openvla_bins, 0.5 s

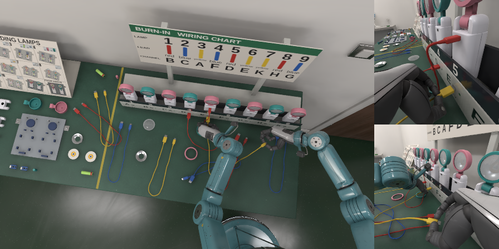R 327 84 1272, -56 53 64, -56 -81 18, 2, tips 18 34 106, 19 57 108, 7 45 66. L 92 -2 1373, 8 -34 94, 99 14 -3, 0, tips 18 -37 106, 19 -52 108, 6 -44 73. Base. Camera 1357, 1 -24 -97

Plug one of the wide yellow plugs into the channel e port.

128 128 128 128 128 128 0 128 128 128 128 128 128 128 128 128 128 125 127 128 128 128 1 129 123 126 129 131 126 128 128 125 128 128 128
